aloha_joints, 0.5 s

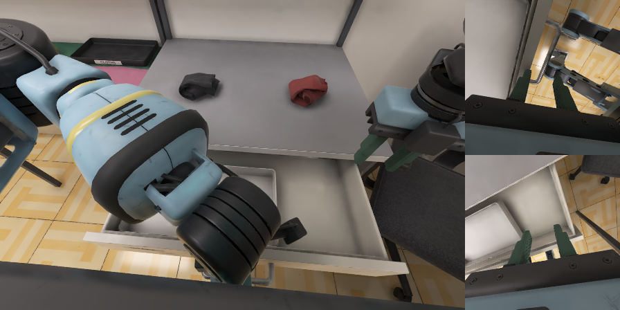R joints 144 54 -94 124 105 -93 81, 432 -223 232, 0 0 -100, -19 -98 0, 40. L joints 130 10 -98 134 91 -80 41, 261 12 117, -7 0 -100, -99 -12 7, 39. Torso joints 255. Base. Head 5 55. Camera 231 6 503, 57 5 -82, 8 -100 0
[2.265, 0.176, -1.708, 2.344, 1.584, -1.399, 0.712, 0.36, 2.516, 0.936, -1.636, 2.163, 1.828, -1.619, 1.419, 0.36, 0.255, 0.000, 0.000, 0.000, 0.085, 0.959]

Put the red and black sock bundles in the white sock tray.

[2.371, 0.408, -1.636, 2.361, 1.683, -1.455, 0.813, 0.54, 2.515, 0.935, -1.637, 2.162, 1.827, -1.619, 1.420, 0.36, 0.256, 0.000, 0.000, 0.000, 0.083, 0.958]
